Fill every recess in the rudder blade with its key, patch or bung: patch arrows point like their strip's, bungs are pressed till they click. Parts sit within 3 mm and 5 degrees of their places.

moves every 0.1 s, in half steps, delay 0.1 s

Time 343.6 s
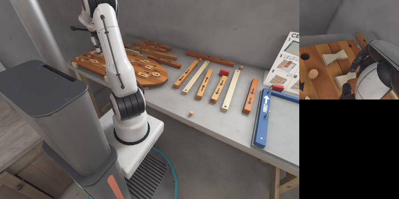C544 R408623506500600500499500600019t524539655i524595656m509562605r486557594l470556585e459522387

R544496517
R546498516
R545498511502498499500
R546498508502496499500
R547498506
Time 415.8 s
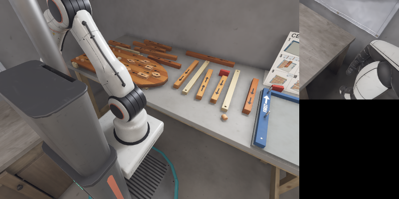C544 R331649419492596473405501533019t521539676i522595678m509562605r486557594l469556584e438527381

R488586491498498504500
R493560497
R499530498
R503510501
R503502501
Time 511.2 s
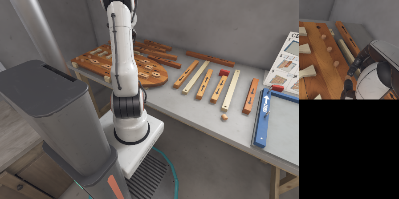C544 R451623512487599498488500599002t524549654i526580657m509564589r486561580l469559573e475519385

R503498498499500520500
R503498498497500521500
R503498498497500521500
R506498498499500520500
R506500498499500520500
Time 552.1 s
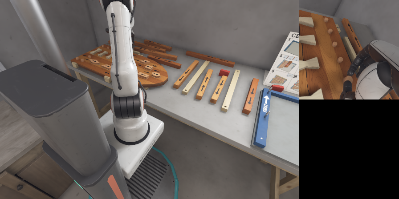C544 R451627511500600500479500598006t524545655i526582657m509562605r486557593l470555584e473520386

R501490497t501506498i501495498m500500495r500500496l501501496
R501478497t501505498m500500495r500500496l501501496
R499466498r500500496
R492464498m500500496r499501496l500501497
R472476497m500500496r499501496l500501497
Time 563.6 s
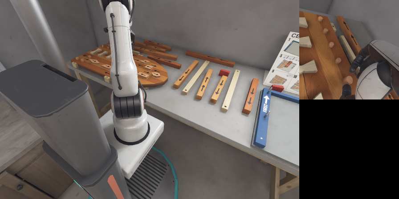C544 R451627512500600500488500599021t524536655i524595656m509561599r486560586l469556578e472520386

Rm500501503r500498504
Rr500500503l500500502
Rm500500501r500500503l500500502
Rr500501502
Rm500500501
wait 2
R501496497
R501490497
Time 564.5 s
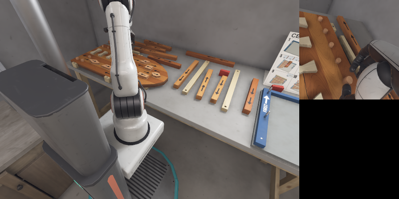C544 R451627512500600500488500599021t524537655i524596656m509562605r486557594l470556585e472520386

R501484497
R499484498501500497500
R499488498502500492500
R498488497503500482500
R497484495502500473500
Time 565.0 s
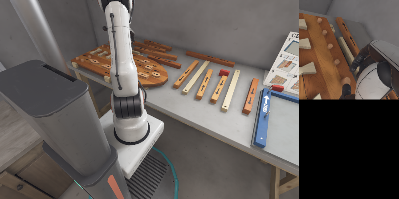C544 R451624512503600500488500599021t524537655i524596656m509562605r486557594l470556585e472519385

R495482496505500466500
R495484496505500463500
R493488497505500463500
R494492499504500462500
R496498498504500462500
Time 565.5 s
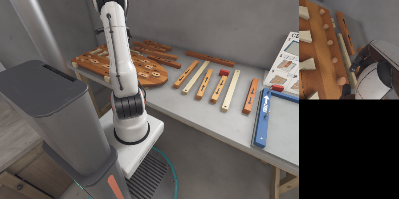C544 R452620512532595504489500599021t524537655i524596656m509562605r486557594l470556585e467519384

R496500498504498462500
R496502498504498462500
R496502498505500463500
R498502497506500465500
R498502497505500471500
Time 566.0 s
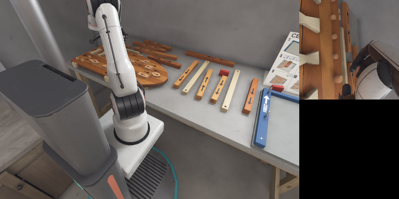C544 R452620512562578507488500599021t524537655i524596656m509562605r486557594l470556585e460523389

R498502497501500480500
R501500497500500488500
hold
R501498497
hold
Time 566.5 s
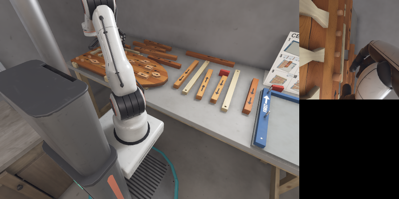C544 R453619512574567509488500599021t524537655i524596656m509562605r486557594l470556585e456525392

hold
R501500497
R501504497
R499508498
R500510500
R500510500
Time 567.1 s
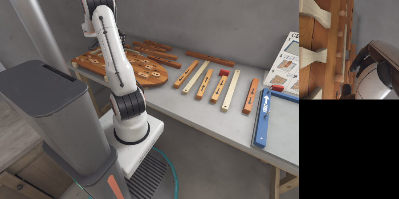C544 R452621512574567509488500599021t524537655i524596656m509562605r486557594l470556585e456525392

R501510497
R501510497
R502510499
R502510499
R502510496
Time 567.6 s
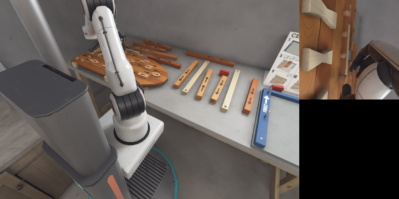C544 R452624512574567509488500599021t524537655i524596656m509562605r486557594l470556585e455526394

R501508497
R501508497
R502506499
R502506499
R501504497
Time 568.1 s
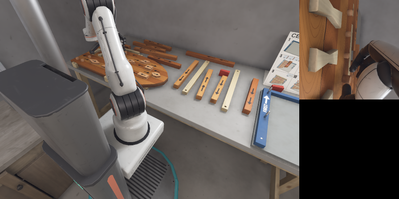C544 R452627512574567509488500599021t524537655i524596656m509562605r486557594l470556585e454527395

R501504497
hold
R502502499
hold
R501500497
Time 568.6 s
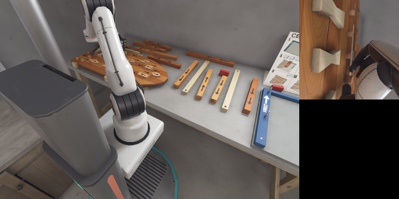C544 R452628512574567509488500599021t524537655i524596656m509562605r486557594l470556585e454527395

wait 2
Rt500501500i500499500
Rt500505500i500495500
hold
Ri500495500
Rt500502500i500495500
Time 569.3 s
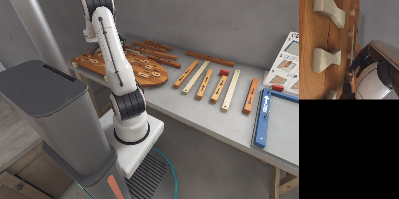C544 R452628512574567509488500599015t524541655i524592657m509562605r486557594l470556585e454527395

Ri501495500
Rt500502500i501495500
Rt500503500i501495500
Rt500504500i500495500
Rt500504500i500495500
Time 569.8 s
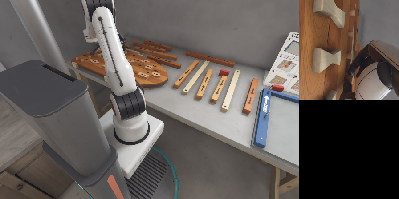C544 R452628512574567509488500599009t524544655i526585657m509562605r486557594l470556585e454527395

Rt500504500i500495500
Rt500500499i500498499
Rt501503497i501496497m500500498r500500498l500500498
Rt501506496i501494496m500499495r500500496l501500496
Rt501507497r500500496
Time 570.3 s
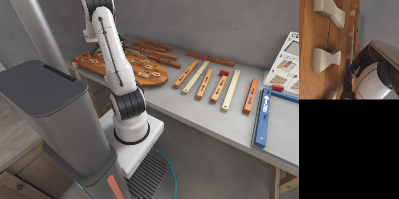C544 R452628512574567509488500599006t524545655i526582657m509562604r486557592l470556584e454527395

Rt500509497i501493497m500500495r500500496l501501496
Rm500500495r500500496l501501496
Rr500500496
Rt501508497m500500496r499501496l500501497
Rm500500496r499501496l500501497
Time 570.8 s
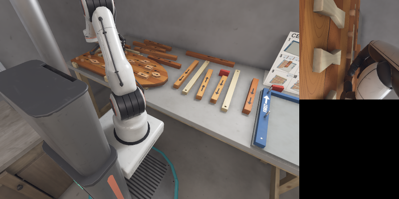C544 R452628512574567509488500599005t524546655i525582657m509561596r487557586l470557578e454527395

R502496499
R502494499m500501496r500501497l500501497
R502488499
R501482497
R501476497501500502500m500502498r499502499l500501499
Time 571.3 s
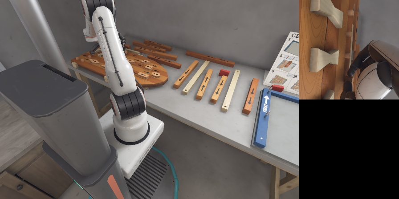C544 R452627512574567509488500599006t524546655i525582657m509562590r486558581l469559573e454527395

R501476497500500504500
R502480499498500515500
R504484500497500525500r500502499
R506488498497500528500
R504492500496500524500
